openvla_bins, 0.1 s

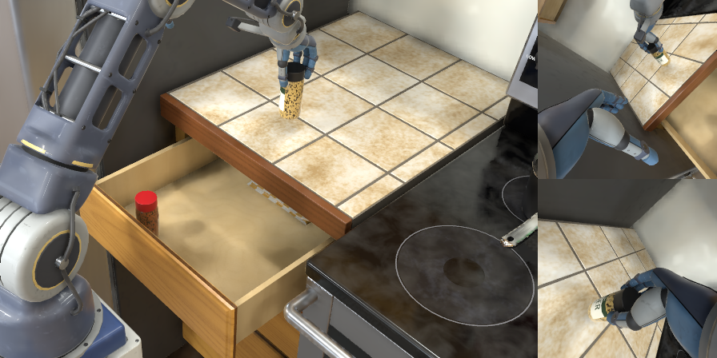R 42 -196 1358, -5 77 63, 52 -52 68, 37, tips 13 14 104, 18 62 105, 3 64 106, -11 58 102. L -217 -262 1268, -5 77 63, -72 41 -56, 81, tips 13 10 103, 18 -89 104, 3 -89 105, -11 -90 102. Camera 1742, 5 -77 -63

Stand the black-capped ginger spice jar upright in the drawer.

128 128 128 128 128 128 69 128 128 128 128 128 128 128 128 128 128 128 128 128 128 128 128 128 128 255 128 128 128 128 128 128 128 128 128 128 128 128
